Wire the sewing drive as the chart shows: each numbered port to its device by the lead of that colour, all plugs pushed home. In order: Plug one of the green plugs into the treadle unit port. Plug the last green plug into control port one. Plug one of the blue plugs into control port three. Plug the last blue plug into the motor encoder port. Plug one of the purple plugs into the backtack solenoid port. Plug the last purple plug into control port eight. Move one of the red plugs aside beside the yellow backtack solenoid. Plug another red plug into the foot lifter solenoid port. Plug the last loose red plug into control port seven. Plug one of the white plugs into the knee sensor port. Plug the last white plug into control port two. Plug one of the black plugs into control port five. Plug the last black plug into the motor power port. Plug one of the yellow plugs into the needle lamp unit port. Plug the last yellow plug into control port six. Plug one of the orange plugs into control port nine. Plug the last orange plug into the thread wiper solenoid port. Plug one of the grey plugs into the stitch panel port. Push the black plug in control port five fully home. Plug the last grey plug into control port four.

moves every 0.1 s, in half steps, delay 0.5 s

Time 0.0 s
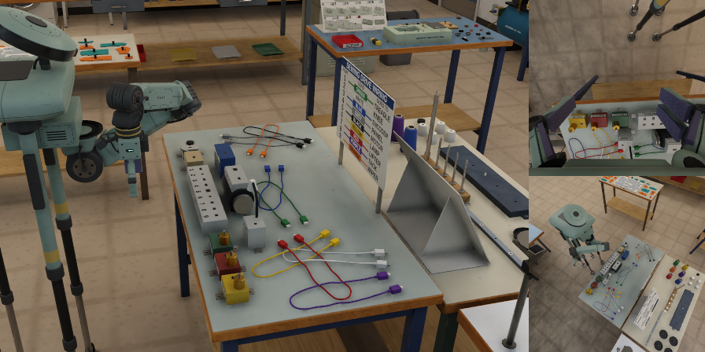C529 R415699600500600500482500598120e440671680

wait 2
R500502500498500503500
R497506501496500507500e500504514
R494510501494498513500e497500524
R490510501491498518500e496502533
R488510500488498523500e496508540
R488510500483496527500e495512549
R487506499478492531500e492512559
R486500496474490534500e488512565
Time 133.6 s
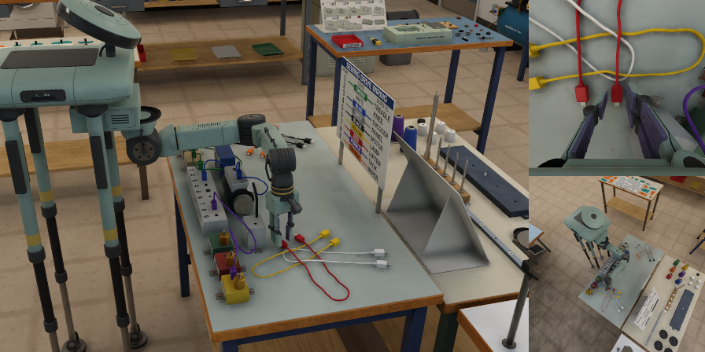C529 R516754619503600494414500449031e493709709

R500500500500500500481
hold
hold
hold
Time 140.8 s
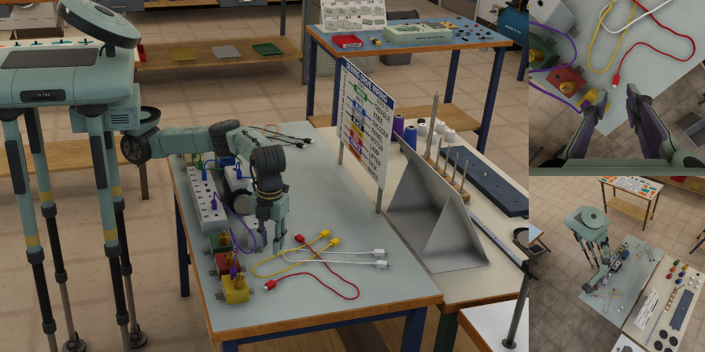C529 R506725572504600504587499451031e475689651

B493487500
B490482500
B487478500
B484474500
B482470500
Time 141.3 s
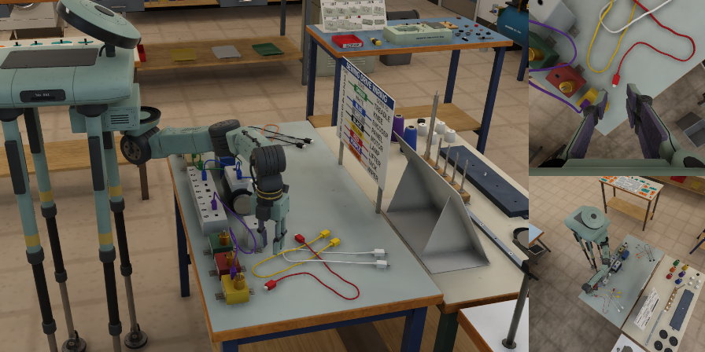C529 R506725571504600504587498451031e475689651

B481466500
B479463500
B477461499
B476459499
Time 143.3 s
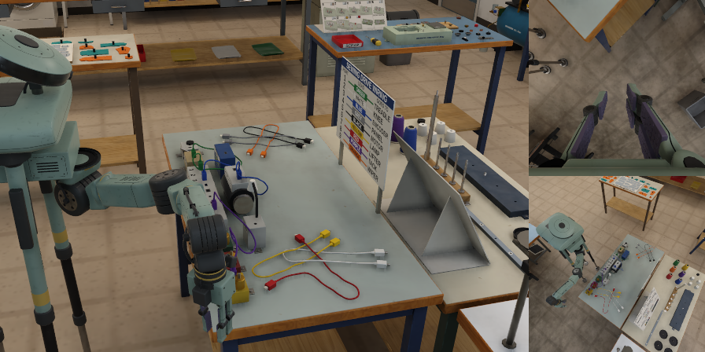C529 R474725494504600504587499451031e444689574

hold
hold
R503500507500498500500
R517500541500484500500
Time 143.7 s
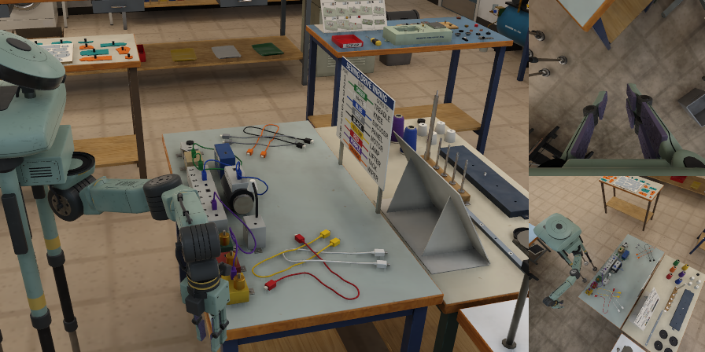C529 R472725488504600504587499451031e441689568

R534500578500472500500
R543500597499464502500
R543502597499464502500e535494595
R543502597500464500500
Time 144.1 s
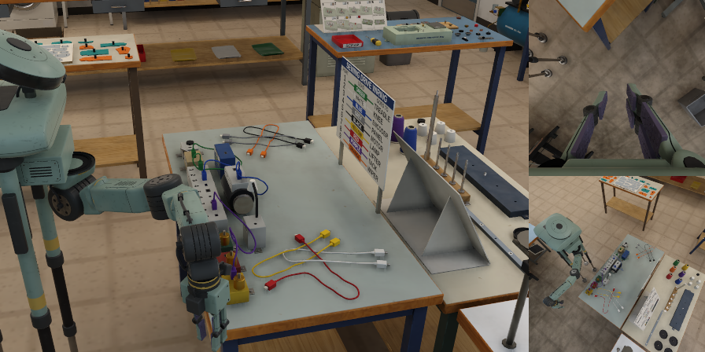C529 R472725489504600504587498451031e441689568

R541500596500464500500
R541500596500464500500
R541500596501464503500e510494579
R543500597501464503500
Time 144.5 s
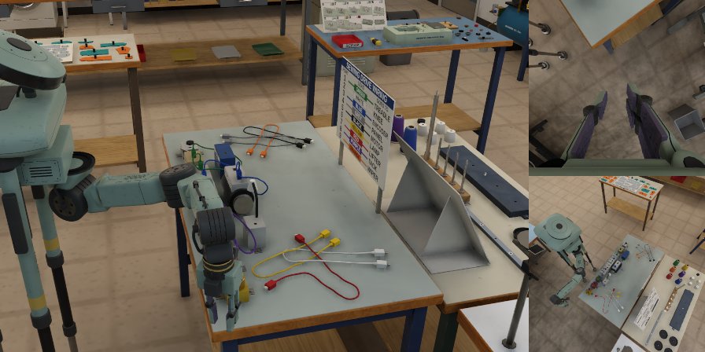C529 R479725505503600504596498471031e449689582

R545500598500464500500
R541502596500464500500
R542502599502464501500e496498568
R541500596502464501500e493494561
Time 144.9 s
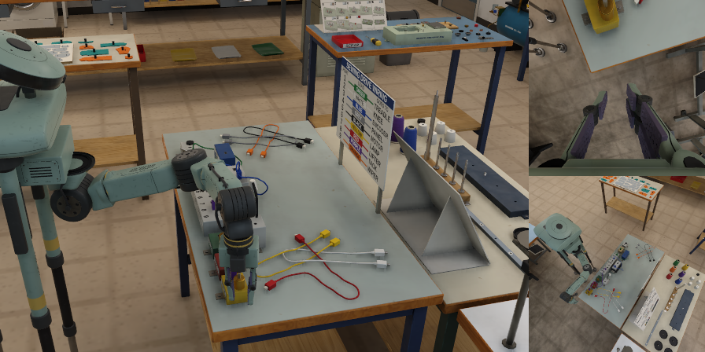C529 R489726525503600504600497497031e454689602

R541502596503464499500e492498559
R541510594503466499500e491504556
R542520595500464500500e492508554
R541526594500464500500
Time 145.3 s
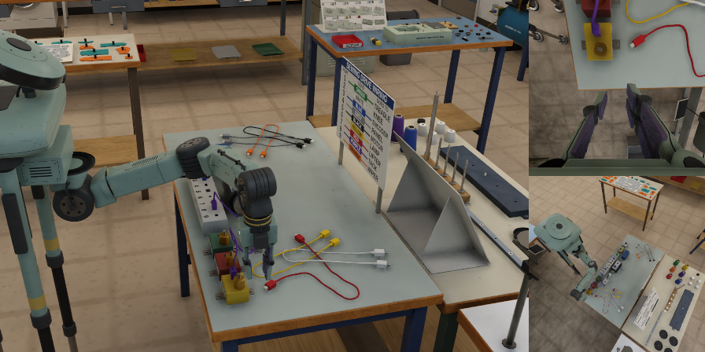C529 R498726547501600504597498524031e456688618

R541530594503466499500
R540532591503466499500
R542532592501466498500e492512540
R540532591501466498500e490510536
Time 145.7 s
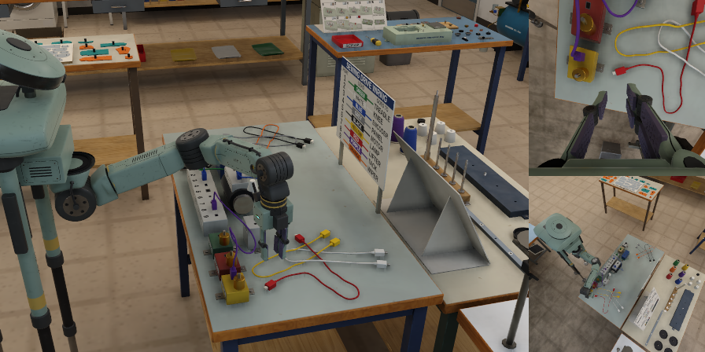C529 R508727567500600505587498549031e454688631

R538530590501466498500e493514531
R538532590503466499500e494516525
R541532594503466499500e498516518
R541532594501466498500e500518514
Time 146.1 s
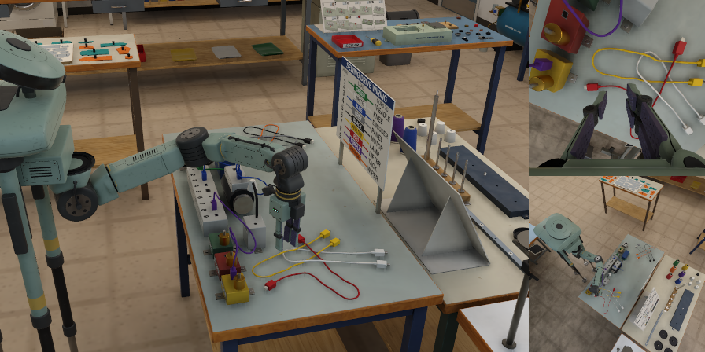C529 R517734587498600506571497570031e453692642

R538530587501462498500e498516511
R522518551502436497500e501508503
R508506517506408494500
R501500498507392493500
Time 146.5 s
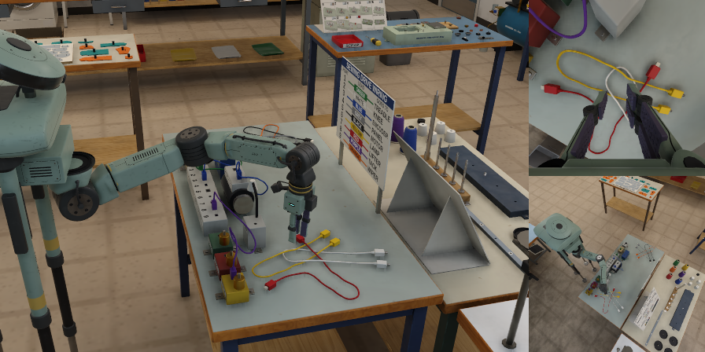C529 R526741607497600506551496586031e451695649

R499498497505390492500e499492502
R500500500504392493500
R500498500504392493500e498492499
R500500500504390493500
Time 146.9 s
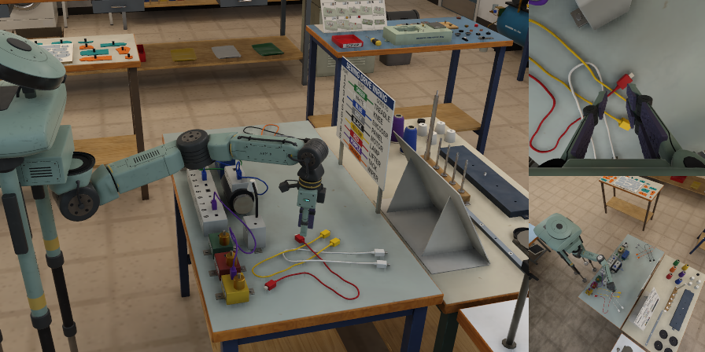C529 R532746622496600505512495599031e451698651

R500500500504390493500e496490500
R500500500503388492500
R501498498504392493500
R500500500504392493500e498496499
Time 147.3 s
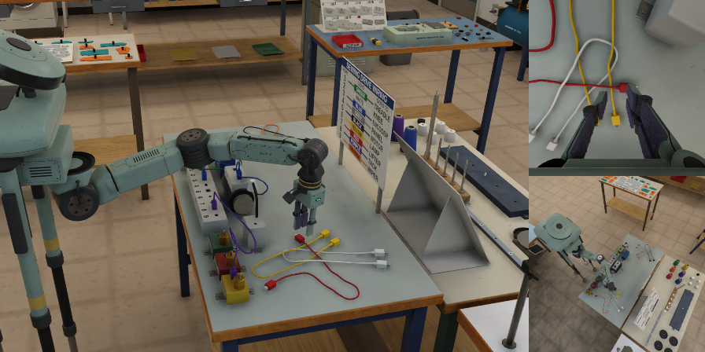C529 R532746622496600506436493576031e451697651

R500502500504398493500
R500500500502436497500
R498498499500478500500
hold
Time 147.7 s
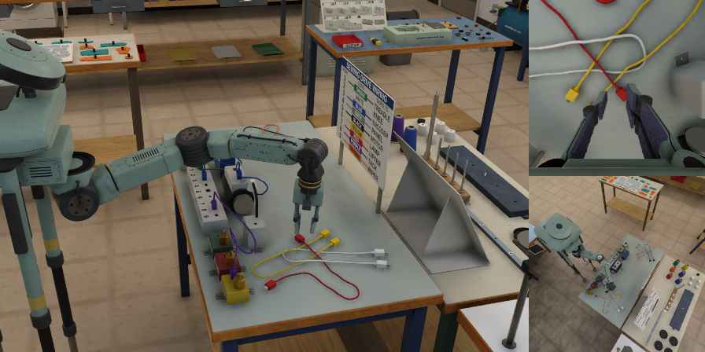C529 R532746621497600506400496505031e451696650

R500500500
hold
hold
hold
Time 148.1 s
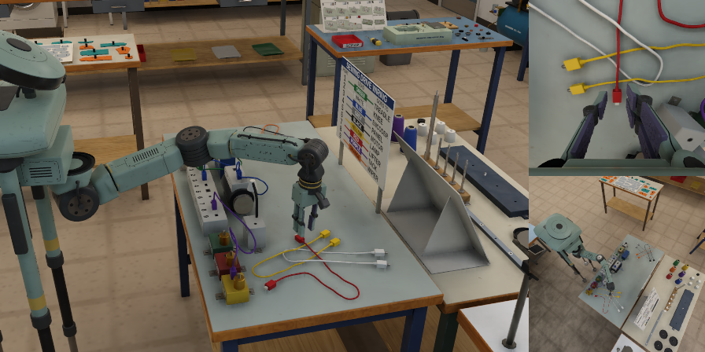C529 R532746621496600506414500449031e451695650

R494524510501502498500
R490548520e489514533
R492552516e494516525
R497538505
R500524500
R502514501
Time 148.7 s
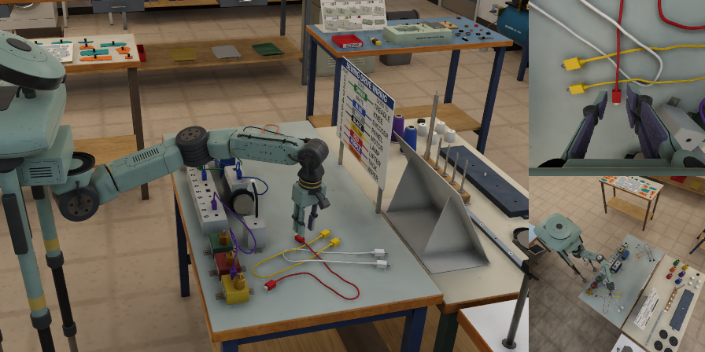C529 R532746621496600506414500449031e451695650

R500506500
R500504500
hold
R500504500502500501481
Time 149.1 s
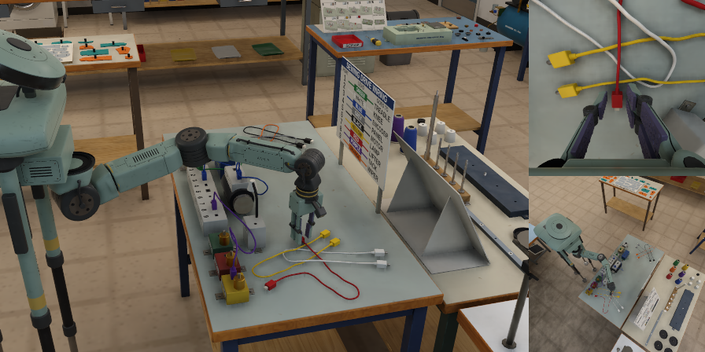C529 R531755624497600507414500449031e449699655

hold
hold
hold
hold
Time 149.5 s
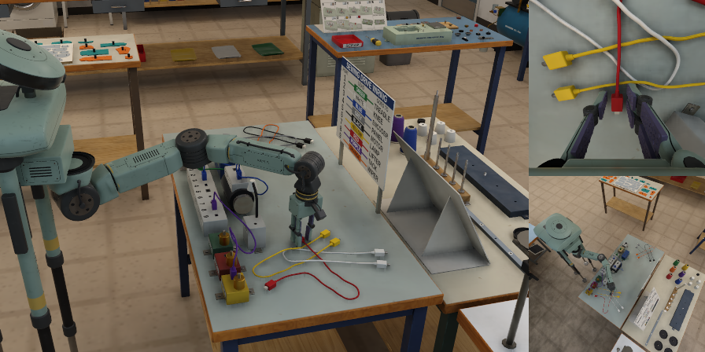C529 R531757624497600506414500449031e449700655

hold
hold
R502502501500500500490
R502500501
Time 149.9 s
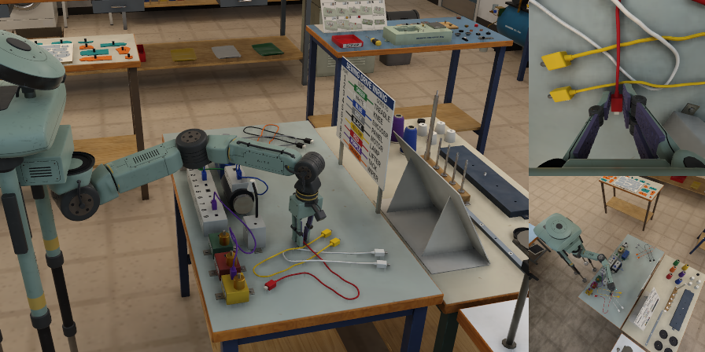C529 R530757624496600507414500450019e450700655

R502484501
R502464501
R500448500
R498442499
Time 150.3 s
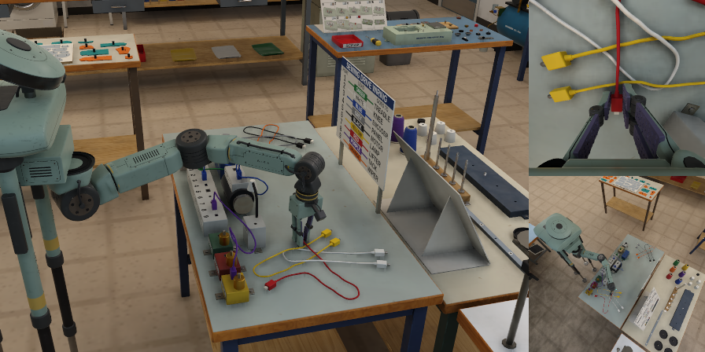C529 R530757624496600507414500450018e450700655

R500442500e497468486
R500446500
R500466500
hold
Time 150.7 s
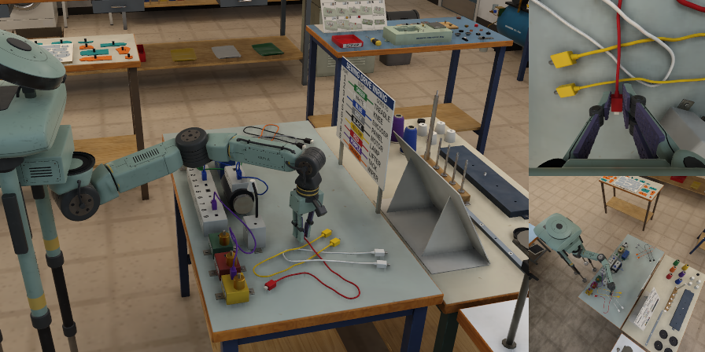C529 R531752624496600507414500450018e450698654

hold
hold
hold
hold
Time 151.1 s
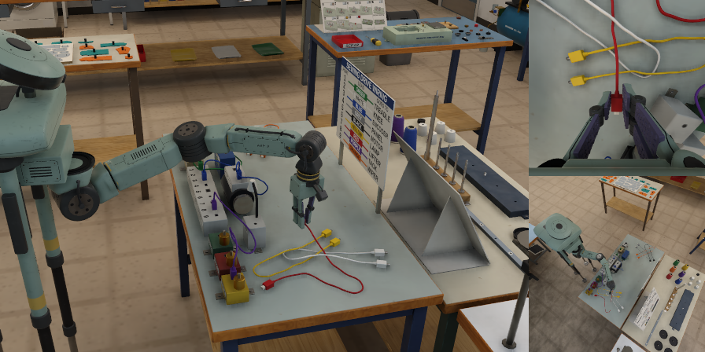C529 R531740624496600507414500450018e449692652

hold
R501500503
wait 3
R502486501503514492500
R503472502504530486500
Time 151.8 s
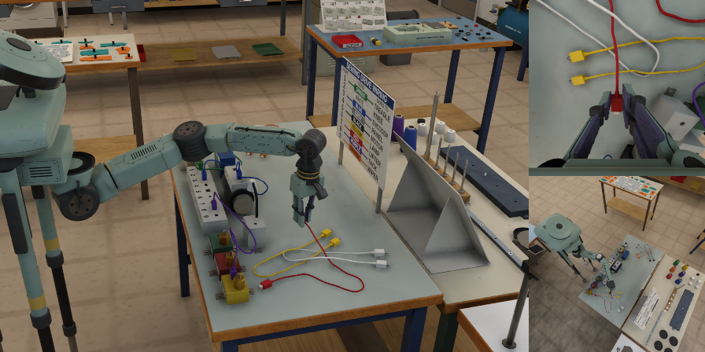C529 R531740624496600507414500450018e449692651

R502462504505536484500
R504464505507534485500
R504466505507534485500e477474521
R502466504508534486500
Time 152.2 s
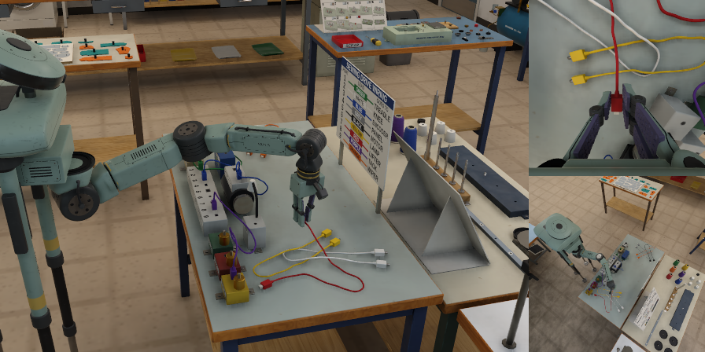C529 R531739624497600507413501451018e449692651

R501464506509534485500
R504464505511534486500e482492522
R504464505513534487500e487502520
R504466505512532489500e487502520
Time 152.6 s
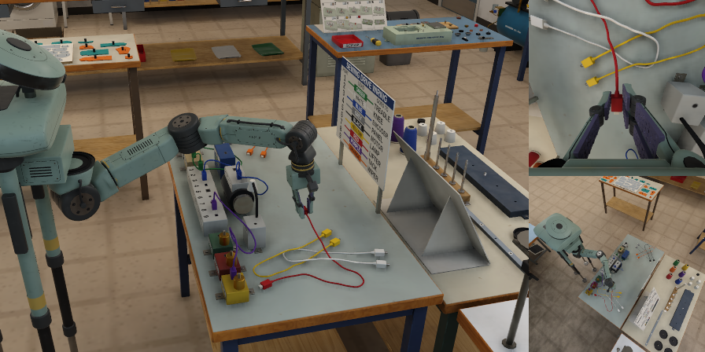C529 R532732625511599511404513474018e445688656

R502466504513532487500e493506519
R502464504515532488500e491506518
R504464505516532489500
R504464505516532489500
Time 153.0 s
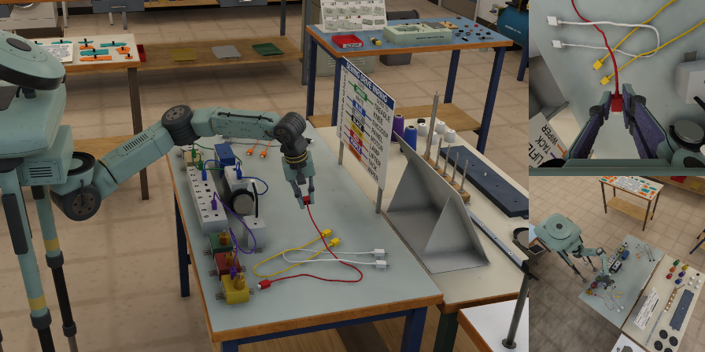C529 R532724626524596513403524501018e441684661

R502464504519532488500e489502514
R502464504519530488500e491508515
R504466505520528491500
R504464505521530489500
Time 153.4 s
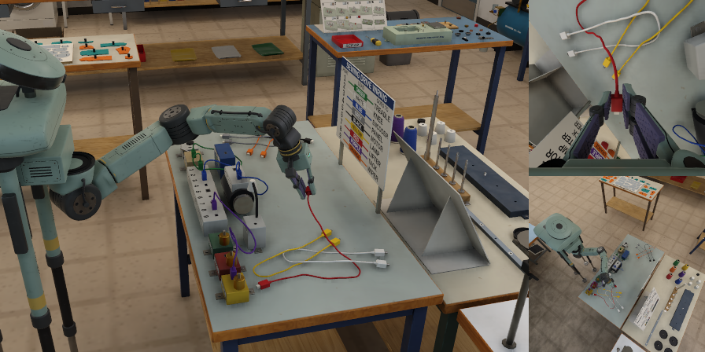C529 R533716627537592516409532527018e438685665

R502462504521528489500e493504512
R502464504522528490500e495510511
R504466505524528491500
R504464505524528491500
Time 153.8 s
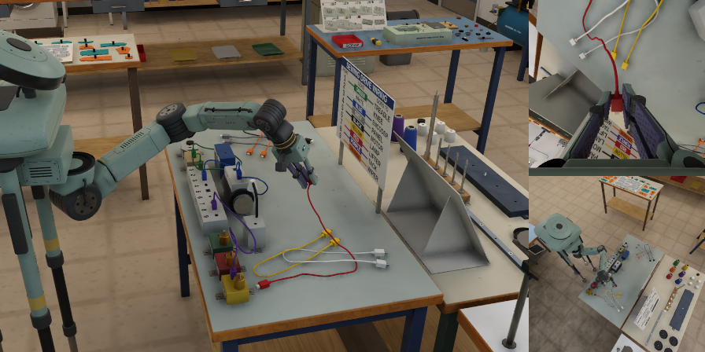C529 R534709628548586518421534552018e436685668

R502462504524526491500e495504508
R502464504526526493500e497510508
R504464505528526494500
R504462505529524492500
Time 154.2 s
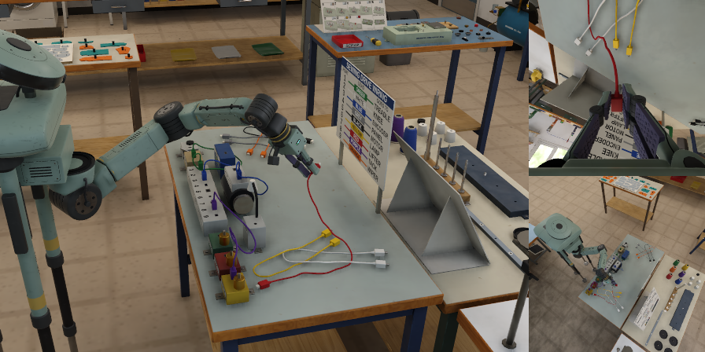C529 R534701629559579520437528573018e434685671

R502460504529524492500e496504507
R502464504528524494500e500510507
R504464505528522494500
R502462504530522493500
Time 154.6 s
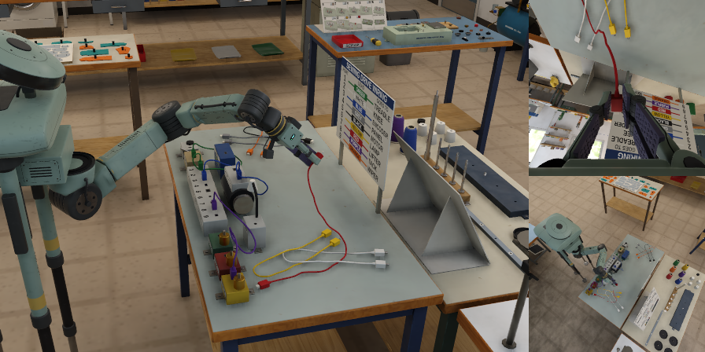C529 R535693630567571521455516588018e432685673

R502460504532522494500e495502504
R504462505532522494500e500508504
R504464505531520496500
R501462506532518494500
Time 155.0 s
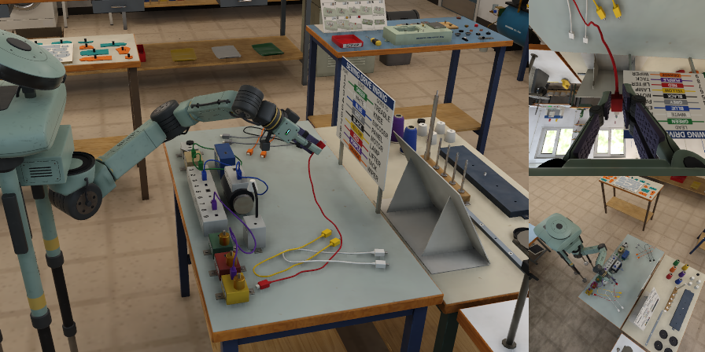C529 R536685631575562522473499596018e431685674

R501462503532518494500e498502503
R502464504533518497500e504508500
R504464505533516497500
R502460504534516495500e497496501
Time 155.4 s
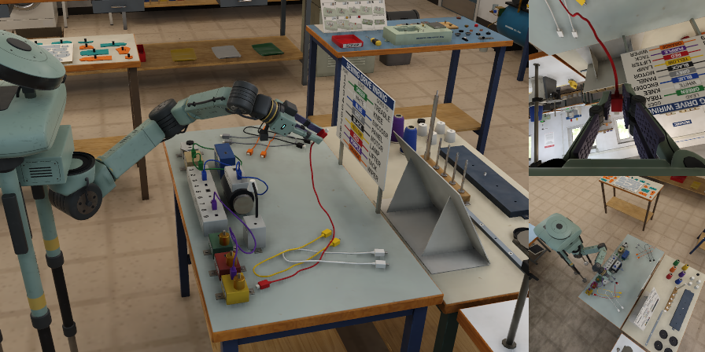C529 R537676632582553523488477596018e430684675

R502460504534516495500e502504501
R503462507535514496500e497498501
R501464506534512498500e496492500
R502460504534512498500e504502498
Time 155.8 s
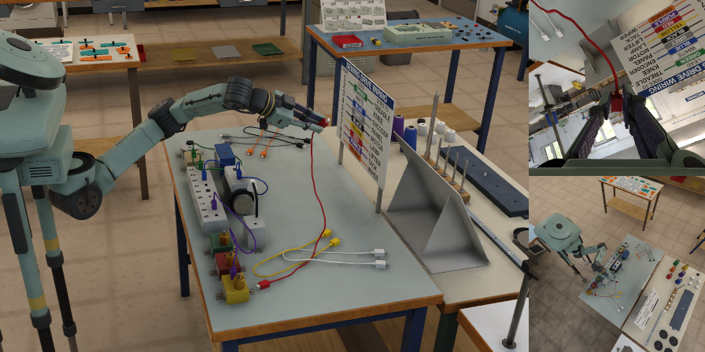C529 R537668633586545523500454589018e429684676

R502460504534512498500e501498498
R504462505537512497500e501500498
R501460506537512497500e504502498
R502460504536510499500e499494497
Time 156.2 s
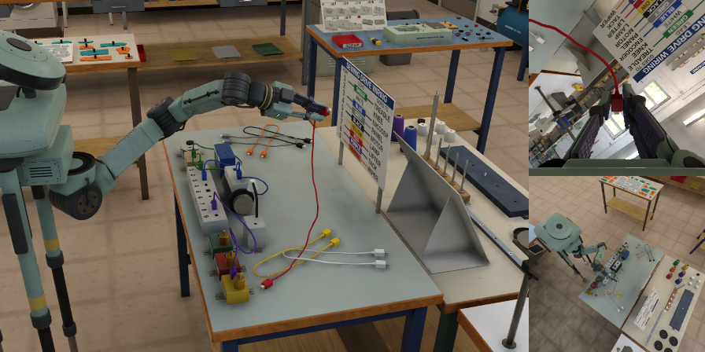C529 R538660634590536524507432573018e428683676

R502462504535510501500e498488496
R502460504538510500500e503498495
R502460504538508500500e506502494
R502460504538508500500e512504491
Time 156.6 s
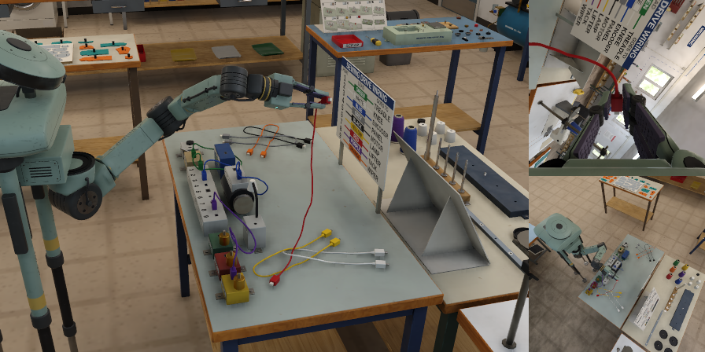C529 R538651635593528524512415552018e428682675

R501460506537508502500e504494493
R501462506537506502500e503492492
R502460504537506502500e507494488
R502460504536506503500e511498486
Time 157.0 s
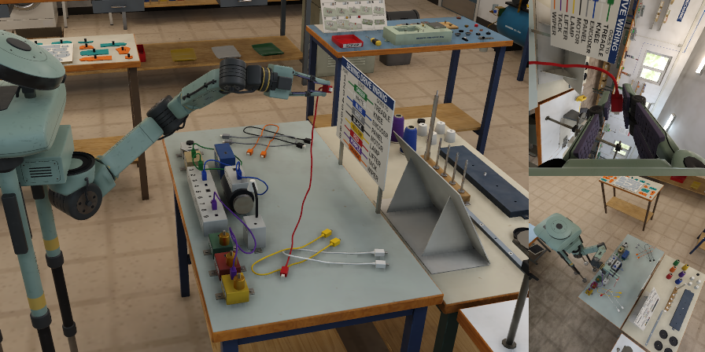C529 R539642636595521524515405526018e429681674

R501460506537506504500e511494486
R500462504535504505500e509494485
R502476501522502502500e506496490
Re505502496
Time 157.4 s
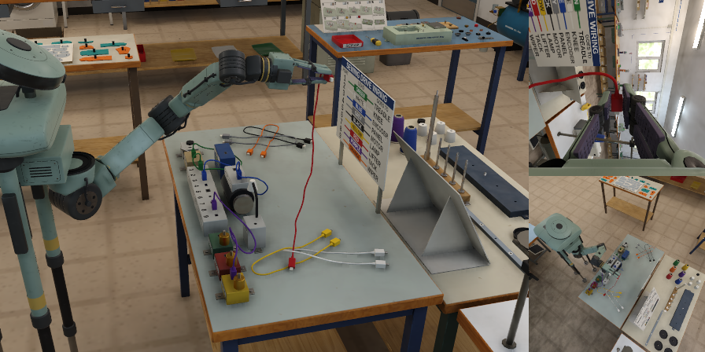C529 R539634637596516524517401498018e430681673

hold
hold
hold
B498501500
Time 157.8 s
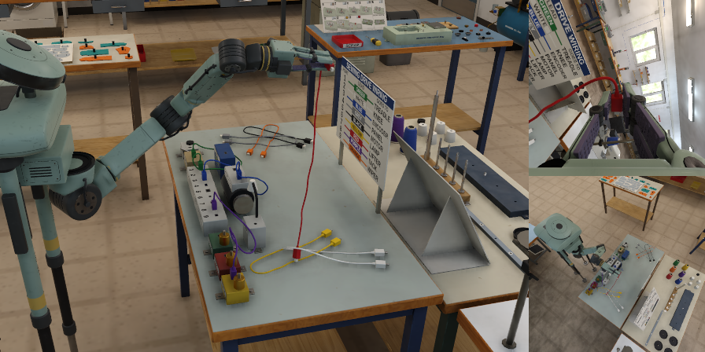C529 R539626637596513523519406472018e432679669

B490506500
B478513500
B466520499
B455525499
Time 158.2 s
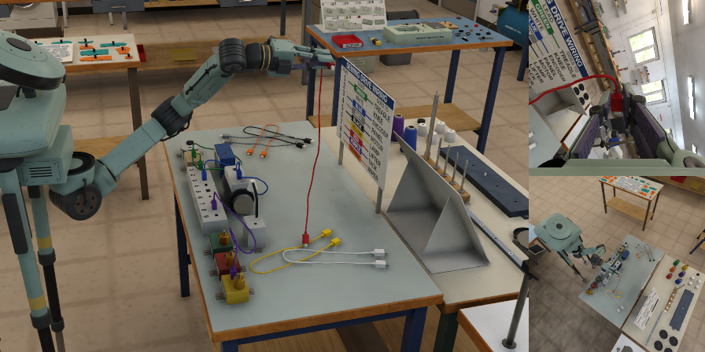C529 R540625638596512524519406471018e433680669

B449528499
B448529499
B450528499
B457525500
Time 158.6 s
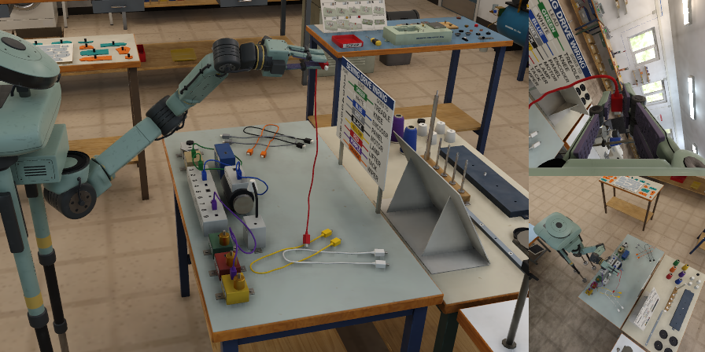C529 R534626640596512524519406471018e428680671

B466519500
B478512500
B490505500
hold
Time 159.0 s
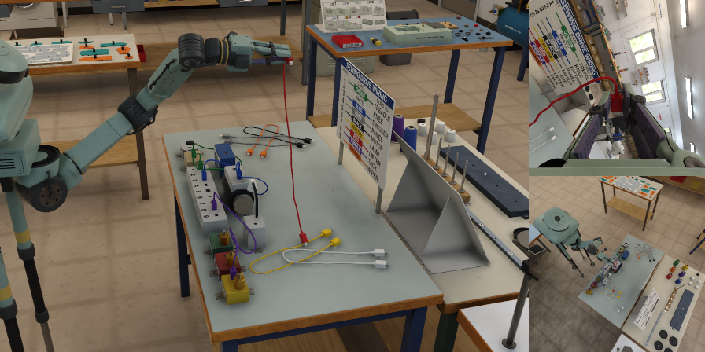C529 R510625648596512523519406471018e406680679

hold
hold
hold
hold
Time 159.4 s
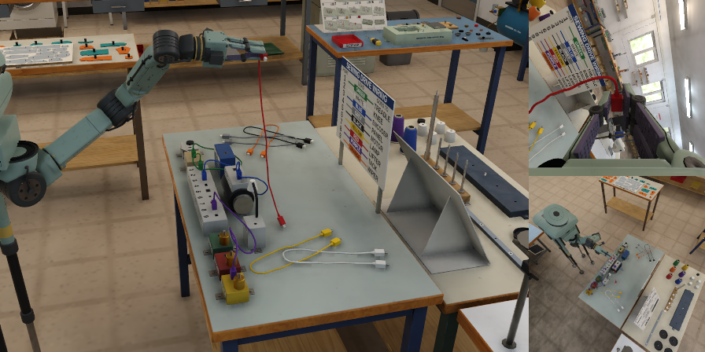C529 R495625654597512523519406471018e390680685

hold
hold
R481534486512502503500
R463570472526504507500
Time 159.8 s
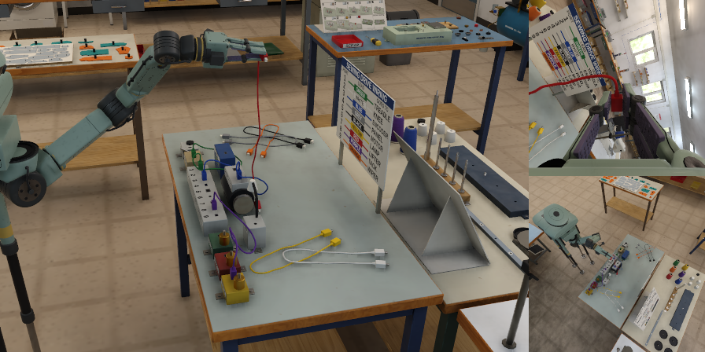C529 R496625654596512523519406471018e389680685

R465588469531504507500
R472594469530504509500
R477594469529502511500e483522527
R475594468530502509500e480514525
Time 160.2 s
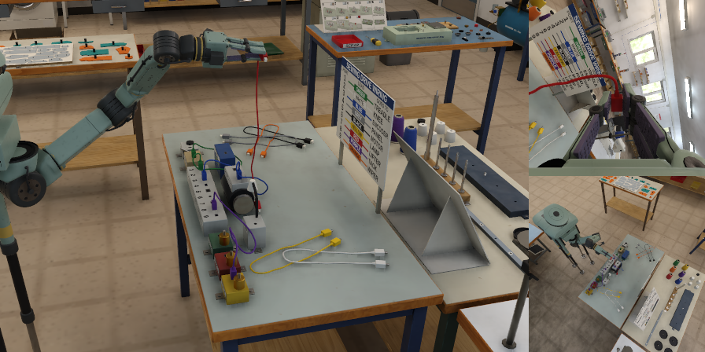C529 R496626653596512523519407470018e389680685

R475594468530504509500
R477594469529504511500
R478594470529504511500
R478592470528504508500
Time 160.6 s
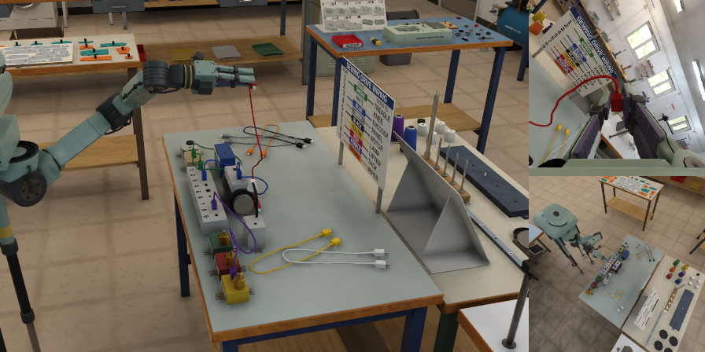C529 R488645647597512523522417449018e386687694

R477594469528504508500
R477590469528502508500e499500502
R477590469530502509500e502496497
R478594467530504509500e507498493
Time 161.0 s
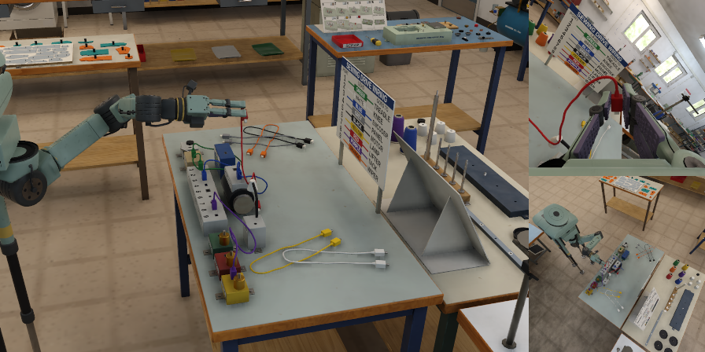C529 R483665640596512523525431432018e382690698

R480594468529504511500
R478594467529504511500
R477592469528504508500
R477594469528504508500
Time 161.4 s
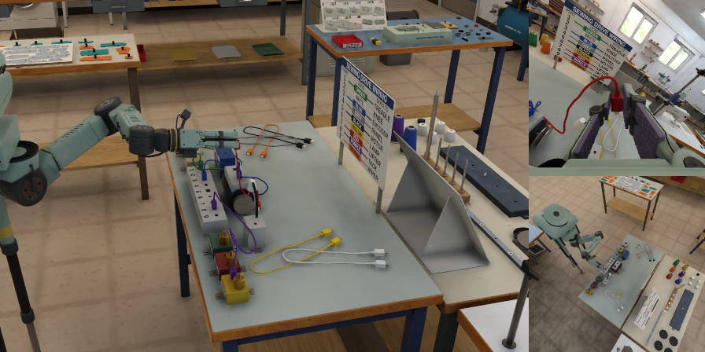C529 R478685633596512524526449418018e381693700

R478594467530504509500
R477594469528502508500
R481594474524502508500
R486592482517502506500e534520467
